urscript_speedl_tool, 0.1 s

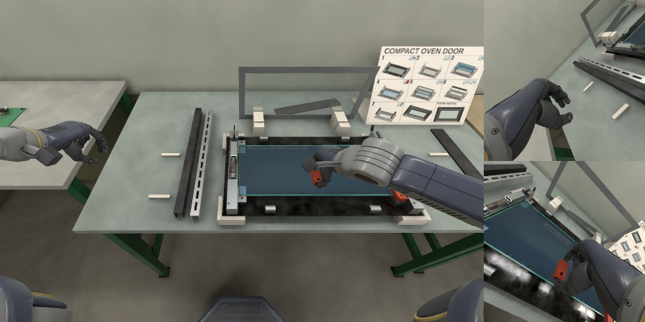R 214 504 347, 0 100 0, -5 0 100, 25, tips 16 19 124, 15 73 125, 7 45 63, -10 42 56, -22 42 51. L -372 424 361, 5 98 17, -25 18 -95, 17, tips 15 -31 125, 23 -63 125, 6 -63 126, -10 -40 66, -21 -40 59. Base. Head 0 51. Camera 1455, 0 78 62, 100 0 0

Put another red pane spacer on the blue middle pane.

speedl(in_tool([0.229, -0.016, 0.005, 0.00, -0.02, 0.08]), a=5) # right
rq_move(231) # right
set_thumb([0.000, 0.000, 0.000]) # right
set_index([0.000, 0.000, 0.000]) # right
set_middle([0.000, 0.000, 0.000]) # right
set_ring([0.000, 0.000, 0.000]) # right
set_little([0.000, 0.000, 0.000]) # right
speedl(in_tool([0.000, 0.000, 0.000, 0.00, 0.00, 0.00]), a=5) # left
rq_move(210) # left
set_thumb([0.000, 0.000, 0.000]) # left
set_index([0.000, 0.000, 0.000]) # left
set_middle([0.000, 0.000, 0.000]) # left
set_ring([0.000, 0.000, 0.000]) # left
set_little([0.000, 0.000, 0.000]) # left
set_base([0.000, 0.000, 0.00])
set_head([0.00, 0.00])
